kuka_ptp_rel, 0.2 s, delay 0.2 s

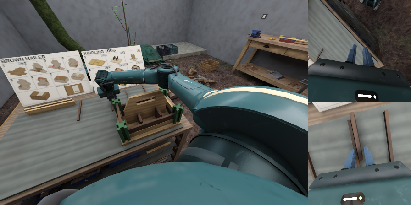R joints 79 27 -88 68 -120 73 64, 648 -200 55, 39 -14 -91, -32 -95 1, 26. L joints 83 73 -72 111 -74 91 -130, 403 298 184, 0 -29 -96, -19 94 -29, 20. Torso joints 416. Base. Head -43 43. Camera 91 -56 489, 54 -49 -68, -68 -74 0

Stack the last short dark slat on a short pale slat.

; hold
